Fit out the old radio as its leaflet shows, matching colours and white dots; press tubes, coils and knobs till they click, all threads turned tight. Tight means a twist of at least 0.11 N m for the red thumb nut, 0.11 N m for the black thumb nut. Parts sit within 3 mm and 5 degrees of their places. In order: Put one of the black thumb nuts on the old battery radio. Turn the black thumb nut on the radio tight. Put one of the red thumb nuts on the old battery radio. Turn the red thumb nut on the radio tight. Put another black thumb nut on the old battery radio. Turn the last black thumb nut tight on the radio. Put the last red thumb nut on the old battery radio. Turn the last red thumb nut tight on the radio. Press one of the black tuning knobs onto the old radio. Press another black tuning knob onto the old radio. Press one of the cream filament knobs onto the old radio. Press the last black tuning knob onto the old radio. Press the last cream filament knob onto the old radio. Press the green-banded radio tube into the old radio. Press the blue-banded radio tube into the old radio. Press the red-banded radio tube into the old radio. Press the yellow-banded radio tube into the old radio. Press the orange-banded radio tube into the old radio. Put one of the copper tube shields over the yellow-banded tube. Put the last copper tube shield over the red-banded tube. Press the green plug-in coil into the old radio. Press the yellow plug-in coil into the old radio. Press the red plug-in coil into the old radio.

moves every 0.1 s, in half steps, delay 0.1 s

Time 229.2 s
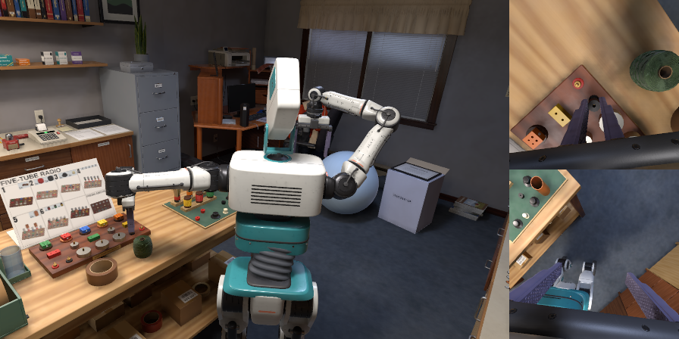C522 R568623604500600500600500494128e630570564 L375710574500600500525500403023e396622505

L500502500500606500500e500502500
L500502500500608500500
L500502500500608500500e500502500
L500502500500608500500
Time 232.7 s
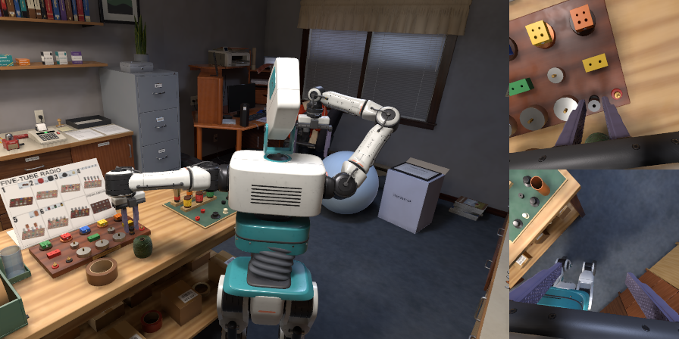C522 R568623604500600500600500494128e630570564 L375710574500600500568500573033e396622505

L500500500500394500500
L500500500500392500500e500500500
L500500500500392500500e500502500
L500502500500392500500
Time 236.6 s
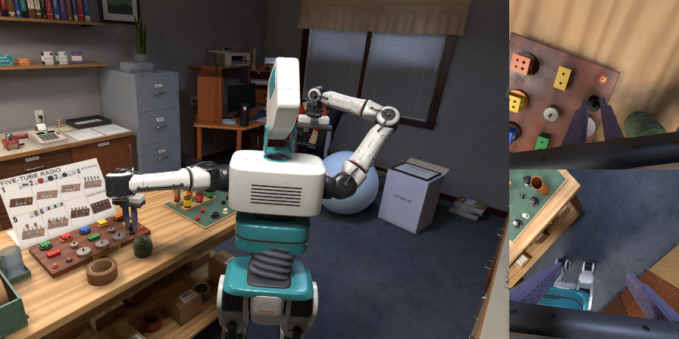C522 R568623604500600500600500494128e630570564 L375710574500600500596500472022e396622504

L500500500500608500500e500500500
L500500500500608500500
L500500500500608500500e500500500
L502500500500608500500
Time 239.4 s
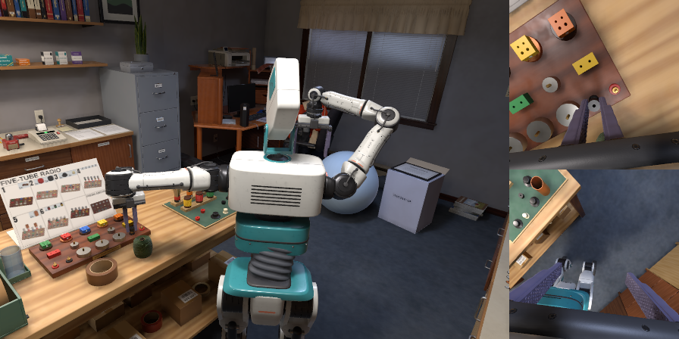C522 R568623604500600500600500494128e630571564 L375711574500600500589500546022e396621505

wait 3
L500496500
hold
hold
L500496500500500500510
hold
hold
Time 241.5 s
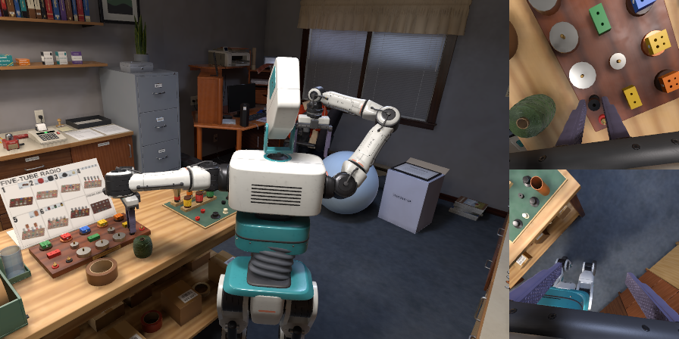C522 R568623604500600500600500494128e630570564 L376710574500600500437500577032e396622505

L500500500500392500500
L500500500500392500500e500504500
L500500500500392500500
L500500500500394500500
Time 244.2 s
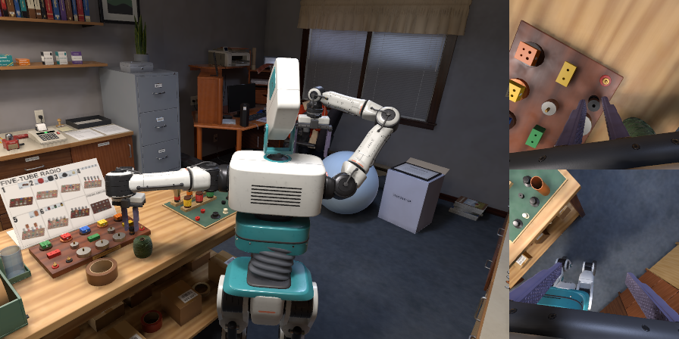C522 R568623604500600500600500494128e630571564 L376710574500600500600500495032e396622504

hold
L500500500500500500488
hold
hold
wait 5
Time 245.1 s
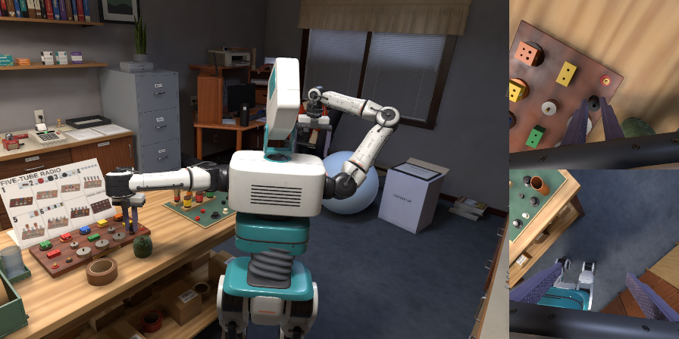C522 R568623604500600500600500494128e630571564 L375710574500600500600500495023e396622504

L500500500500524500495e500504500
L500500500500568500500
L500500500500598500500e500502500
L500500500500606500500
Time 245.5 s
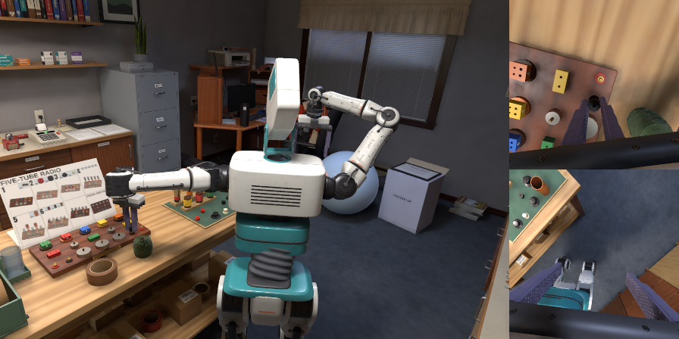C522 R568623604500600500600500494128e630571564 L375710574500600500593500462023e396622504

L500500500500608500500e500502500
L500500500500608500500
L500500500500608500500e500502500
L500500500500608500500
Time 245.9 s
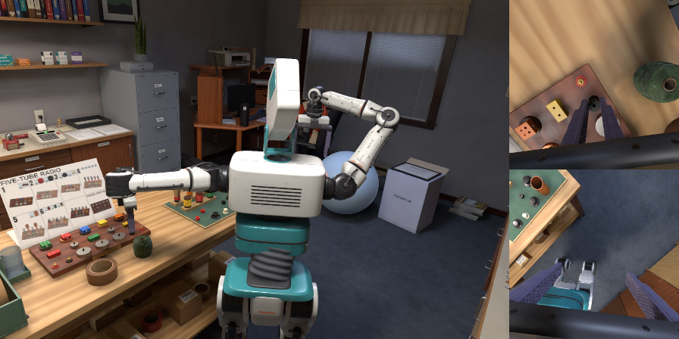C522 R568623604500600500600500494128e630571564 L375710574500600500535500406023e396622505

L500500500500606500500
L500500500500606500500e500504498
L500500500500608500500
L500500500500608500500
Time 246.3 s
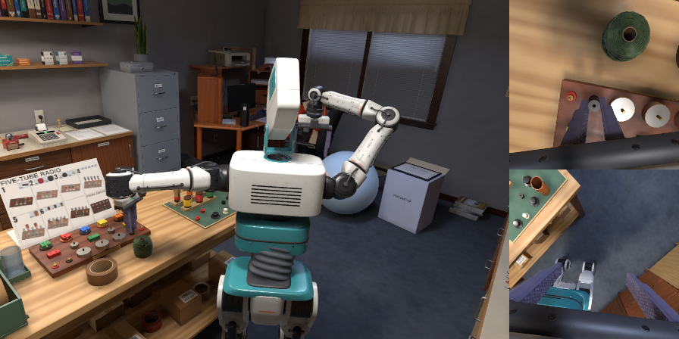C522 R568623604500600500600500494128e630570564 L375710574500600500456500410023e396622504

L500500500500608500500e500500500
L500500500500608500500
L500500500500608500500e500502500
L500500500500608500500
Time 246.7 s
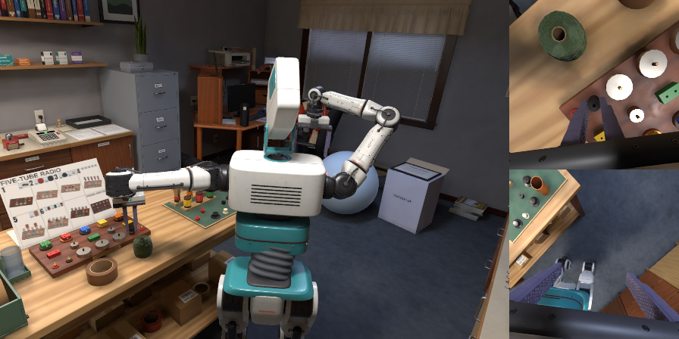C522 R568623604500600500600500494128e630570564 L375710574500600500404500472023e396622505

L500500500500608500500e500502500
L500500500500608500500
L500500500500606500500e500500500
L500500500500606500500
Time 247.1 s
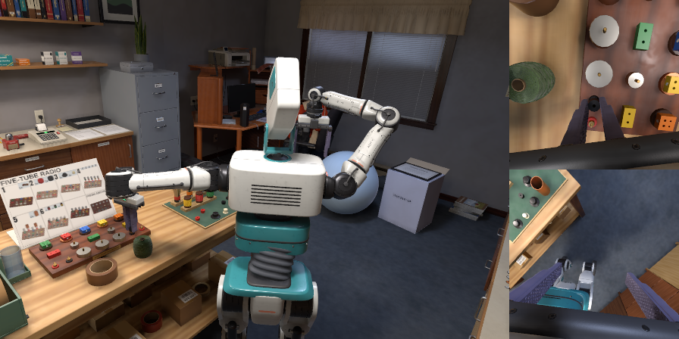C522 R568623604500600500600500494128e630570564 L375711574500600500414500551023e396622504

L500498500500608500500e500502500
L500498500500608500500
L500498500500608500500e500500500
L500498500500608500500
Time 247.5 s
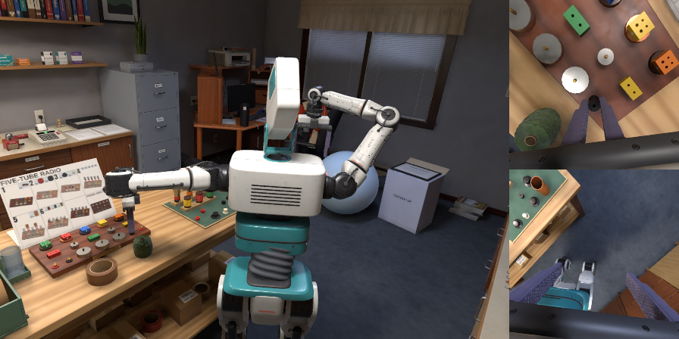C522 R568623604500600500600500494128e630570564 L375711574500600500479500598023e396622504

L500498500500608500500e500502500
L500498500500608500500
L500498500500608500500e500498500
L500498500500608500500
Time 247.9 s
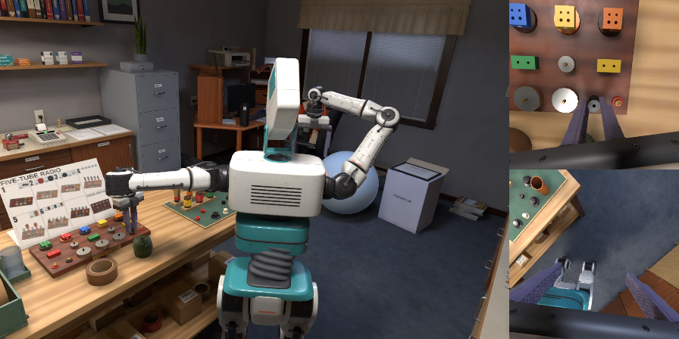C522 R568623604500600500600500494128e630571564 L375711574500600500557500582023e396622505

L500498500500582500500e500500500
L500498500500538500500
hold
hold
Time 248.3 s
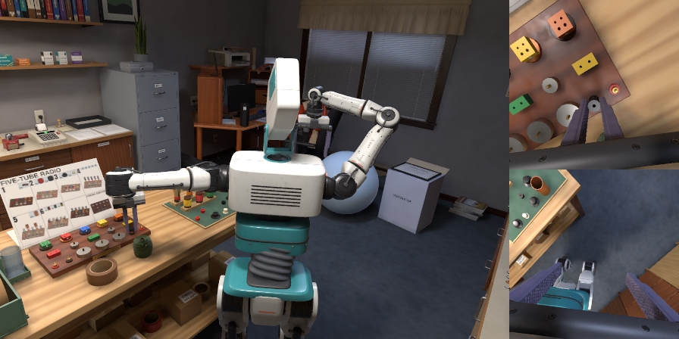C522 R568623604500600500600500494128e630571564 L375711574500600500589500546023e396621505

hold
hold
hold
L500496500
hold
hold
L500496500500500500510
L500496500500500500509
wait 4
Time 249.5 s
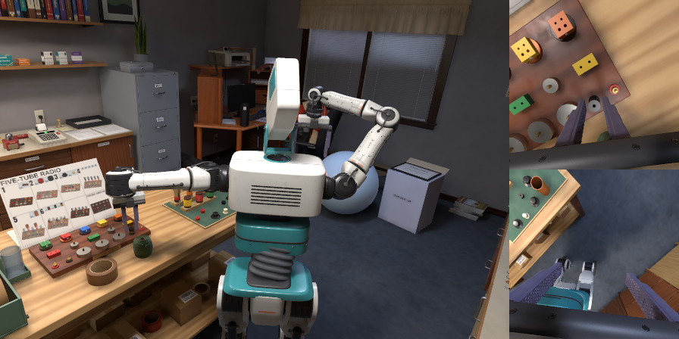C522 R568623604500600500600500494128e630571564 L375710574500600500589500546032e396621505

L502502500500476500500
L502500500500432500500e500502500
L500500500500402500500
L500500500500394500500e500502500
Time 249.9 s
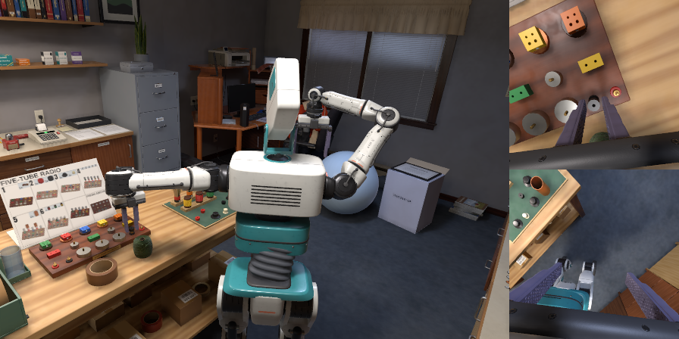C522 R568623604500600500600500494128e630571564 L376710574500600500575500566032e396621505

L500500500500394500500
L500500500500392500500e500502500
L500500500500392500500
L500500500500392500500e500502500
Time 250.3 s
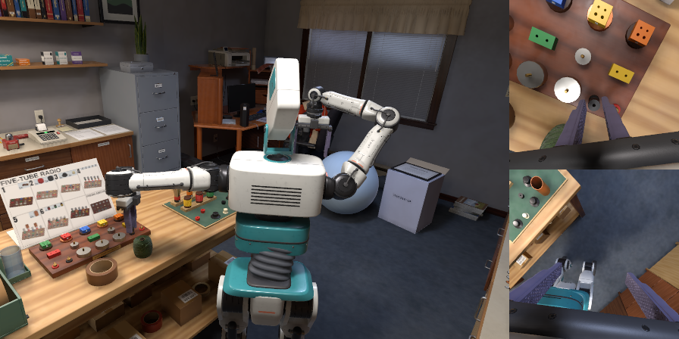C522 R568623604500600500600500494128e630571564 L376710574500600500503500600032e396621505

L500500500500392500500
L500500500500394500500e500506498
L500500500500394500500
L500500500500392500500
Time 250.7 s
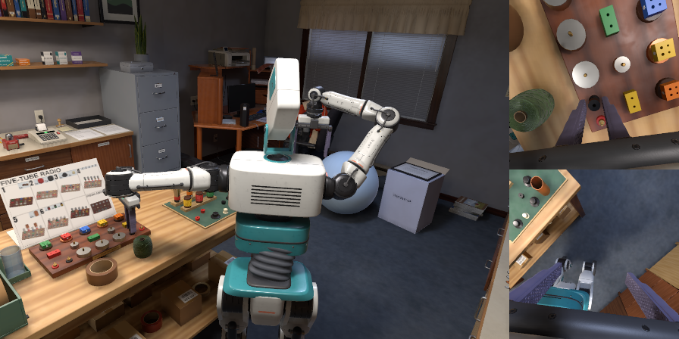C522 R568623604500600500600500494128e630570564 L376710574500600500429500570032e396622505

L500500500500392500500e502504496
L500500500500392500500
L500500500500392500500
L500500500500394502500e500500500
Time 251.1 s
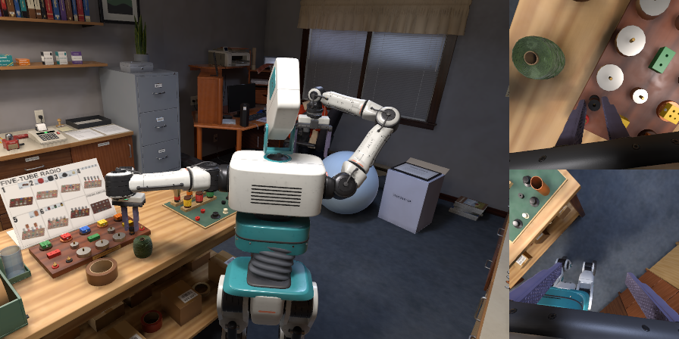C522 R568623604500600500600500494128e630571564 L376710574501600500400501495032e396622505

L500500500500394500500
L500500500500392500500e500502500
L500500500500392500500
L500500500500392500500e500502500
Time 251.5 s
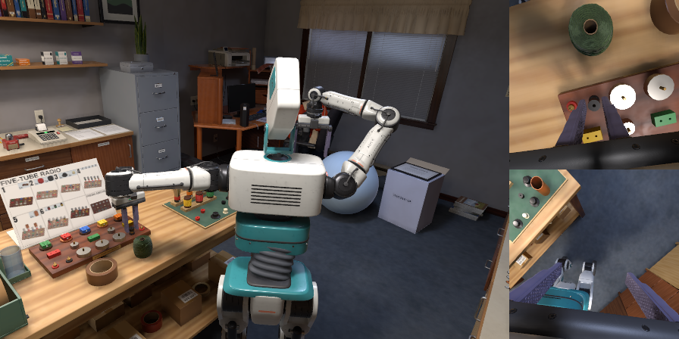C522 R568623604500600500600500494128e630570564 L375710574500600500435500424032e396622505

L500500500500392500500
L500500500500392500500e500504500
L500500500500394500500
L500500500500394500500e500502500
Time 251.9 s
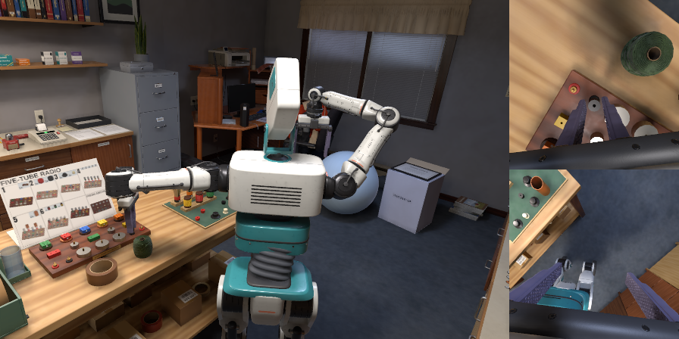C522 R568623604500600500600500494128e630571564 L376710574500600500512500401032e396622504

L500500498498392500500
L500500498498392500500e500506498
L500500500500392500500
L500500502500392500500
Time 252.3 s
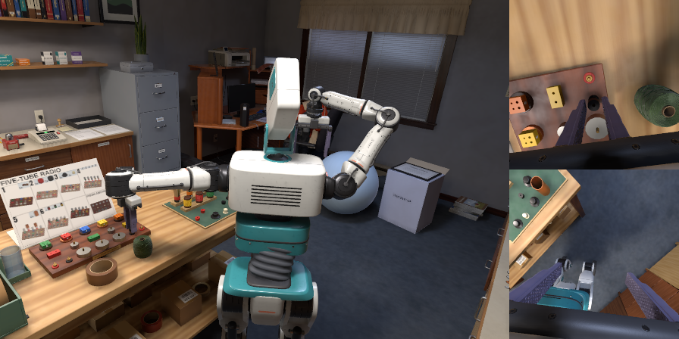C522 R568623604500600500600500494128e630570564 L375710574500600500581500441032e396623504

L500500500500418500500
L500500502500462500500e500502500
L500500500500490500500
hold
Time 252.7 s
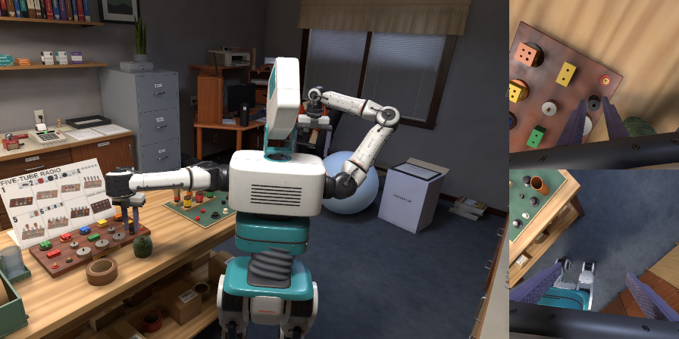C522 R568623604500600500600500494128e630570564 L376710574500600500600500495032e396622505

hold
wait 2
L500502500
hold
hold
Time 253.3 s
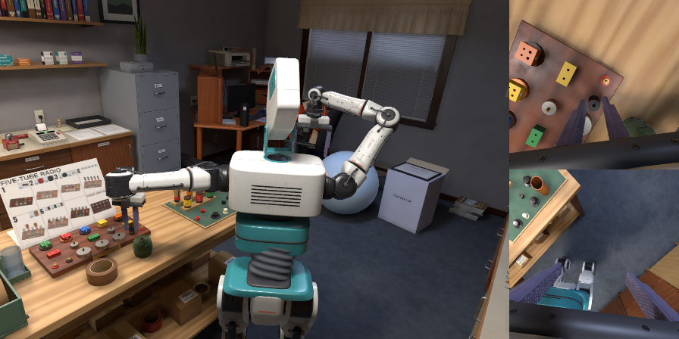C522 R568623604500600500600500494128e630571564 L375710574500600500600500496032e396622504

hold
L500500500500500500488
hold
hold
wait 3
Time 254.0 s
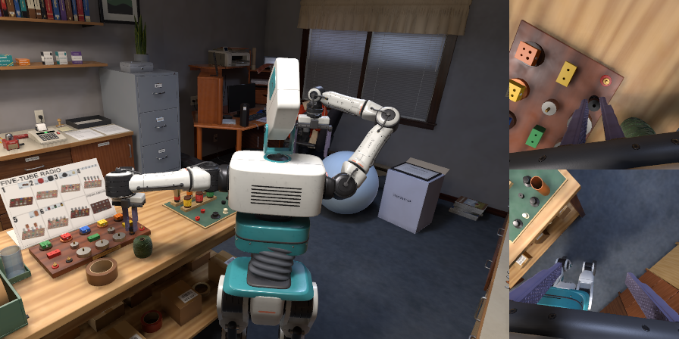C522 R568623604500600500600500494128e630571564 L375710574500600500600500496023e396622504

L500500500500524500495
L500500500500568500500e500502500
L500500500500598500500
L500500500500606500500e500500500
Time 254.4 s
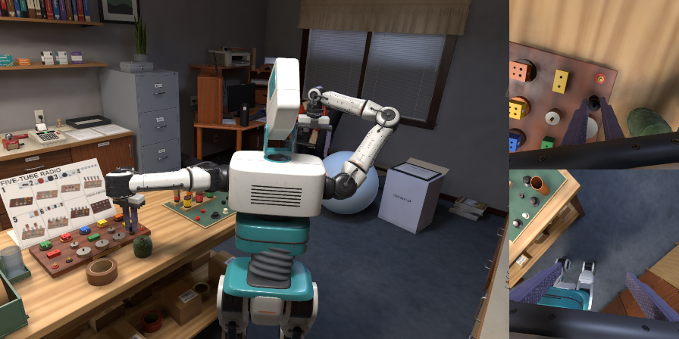C522 R568623604500600500600500494128e630571564 L375710574500600500593500462023e396622505

L500500500500608500500
L500500500500608500500e500500500
L500500500500608500500
L500500500500608500500e500500500
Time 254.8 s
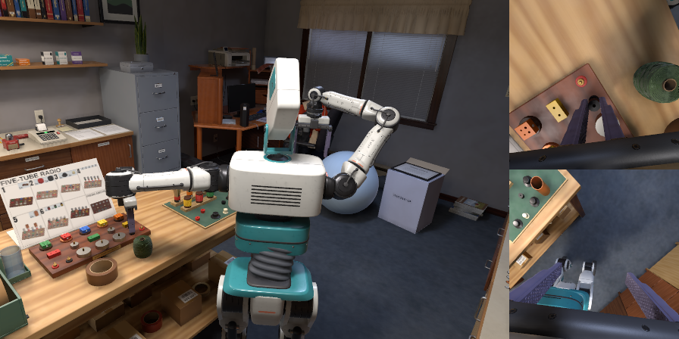C522 R568623604500600500600500494128e630571564 L375710574500600500536500407023e396622505

L500500500500608500500
L500500500500608500500e500502500
L500500500500608500500
L500500500500608500500e500500500
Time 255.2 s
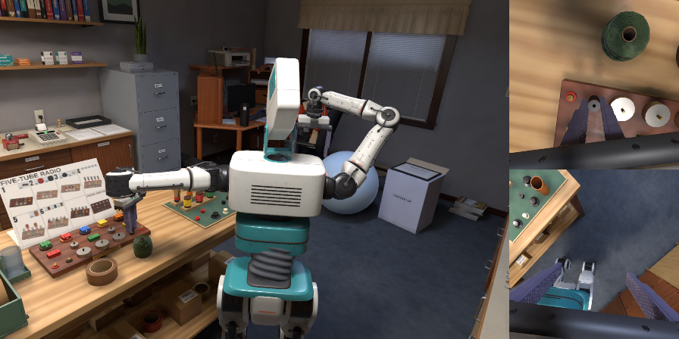C522 R568623604500600500600500494128e630571564 L375710574500600500455500410023e396622505

L500500500500606500500
L500500500500606500500e500502500
L500500500500608500500
L500500500500608500500e500502500
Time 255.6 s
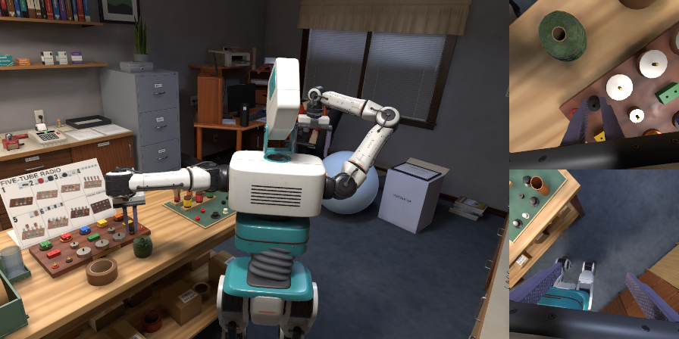C522 R568623604500600500600500494128e630571564 L375710574500600500404500471023e396622505

L500500500500608500500
L500500500500608500500e500502500
L500500500500608500500
L500500500500608500500e500502500
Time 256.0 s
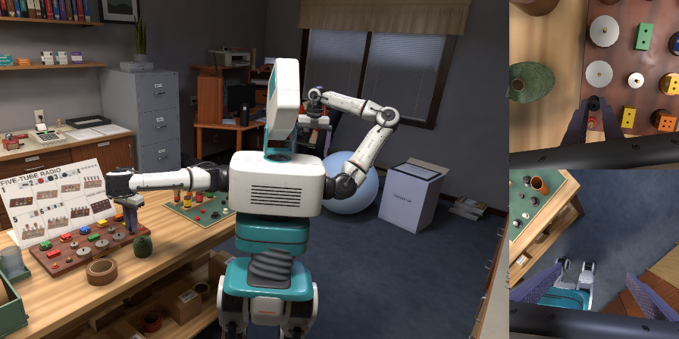C522 R568623604500600500600500494128e630571564 L375711574500600500414500551023e396622505

L500500500500608500500
L500500500500608500500
L500500500500606500500e500504498
L500498500500606500500
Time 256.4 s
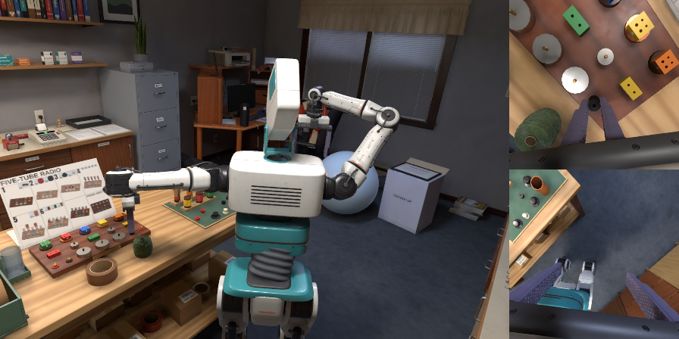C522 R568623604500600500600500494128e630571564 L375711574500600500479500598023e396621505

L500498500500608500500
L500498500500608500500e500500500
L500498500500608500500
L500498500500608500500e500502500
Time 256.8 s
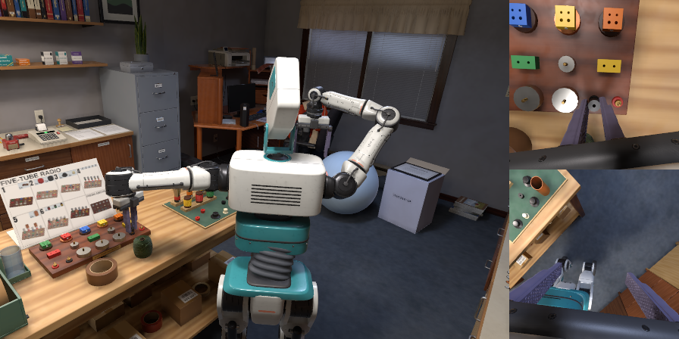C522 R568623604500600500600500494128e630570564 L375711574500600500557500582023e396621505

L500498500500584500500
L500498500500540500500
hold
hold
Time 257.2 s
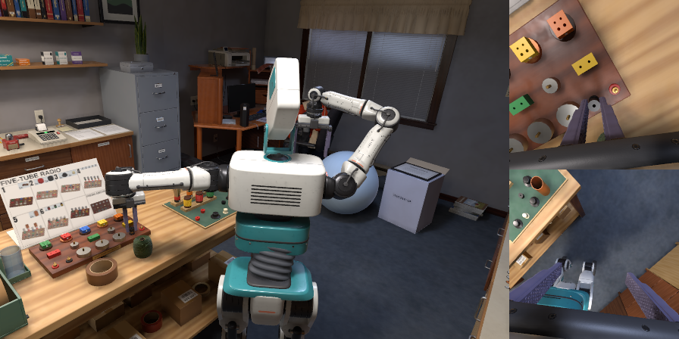C522 R568623604500600500600500494128e630570564 L375711574500600500589500546023e396621505

hold
hold
hold
L500496500
hold
hold
L500496500500500500510
L500496500500500500509
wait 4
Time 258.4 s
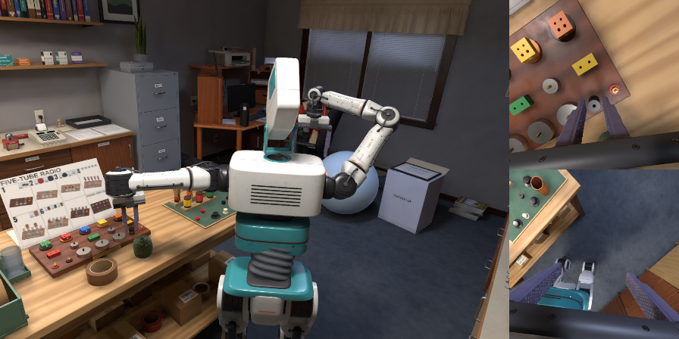C522 R568623604500600500600500494128e630570564 L375710574500600500589500546033e396621505

L502502500500474500500
L502500500500432500500e500502500
L500500500500402500500
L500500498500394500500e500504500
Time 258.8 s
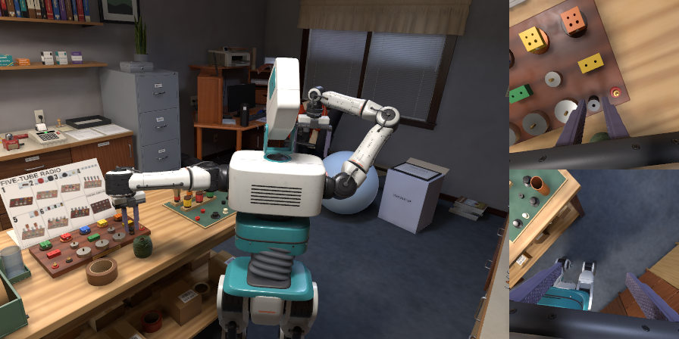C522 R568623604500600500600500494128e630570564 L376710574500600500575500566032e396621505

L500500500500394500500
L500500500500392500500e500500500
L500500500500392500500
L500500500500392500500e500504500
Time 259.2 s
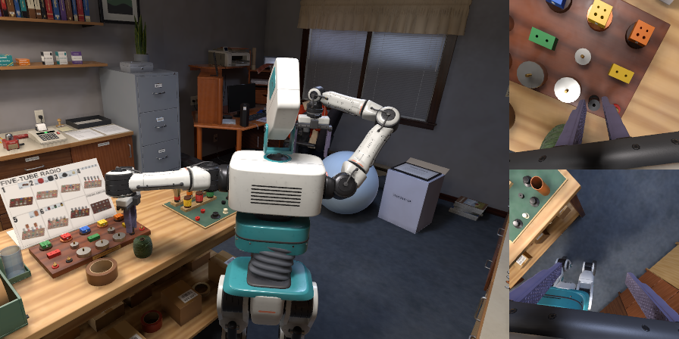C522 R568623604500600500600500494128e630571564 L375710574500600500503500600032e396621505

L500500500500392500500
L500500500500392500500e500502500
L500500500500394500500
L500500500500394500500e500502500
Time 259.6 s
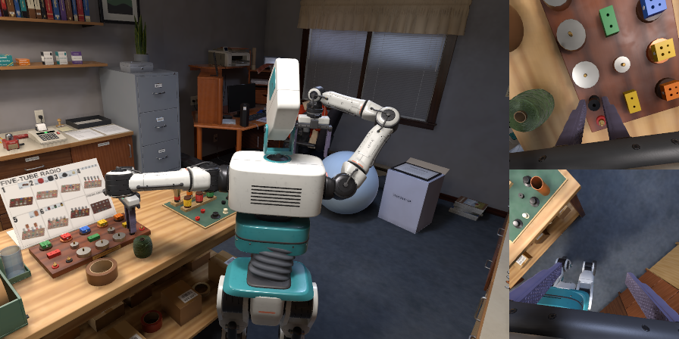C522 R568623604500600500600500494128e630571564 L375710574500600500429500570032e396622505

L500500500500392500500
L500500500500392500500e501506494
L500500500500392500500
L500500500500392502500
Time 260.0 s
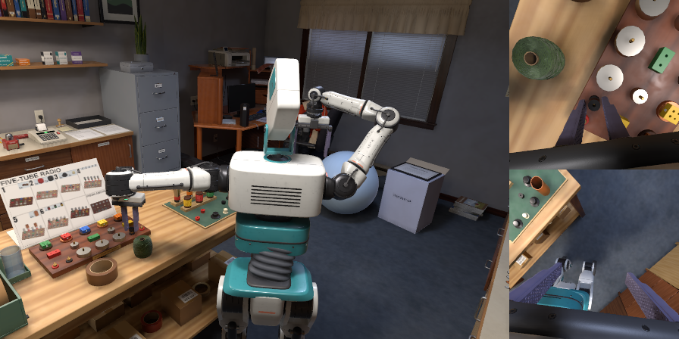C522 R568623604500600500600500494128e630571564 L375710574501600500400501496032e396622505

L500500500500394502500e502500496
L500500500500394500500
L500500500500392500500e500502500
L500500500500392500500
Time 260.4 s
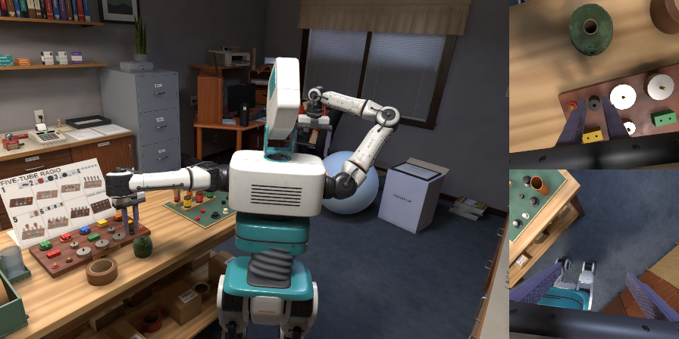C522 R568623604500600500600500494128e630570564 L376710574500600500435500424032e396622504

L500500500500392500500e500500500
L500500500500392500500
L500500500500392500500e500502500
L500500500500394500500
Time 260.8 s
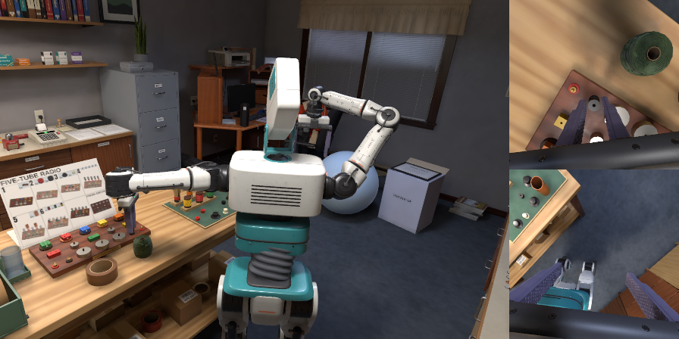C522 R568623604500600500600500494128e630570564 L375710574500600500512500401032e396622504

L500500500500394500500e500502500
L500500500500392500500e500504500
L500500500500392500500
L500500500500392500500e500502500
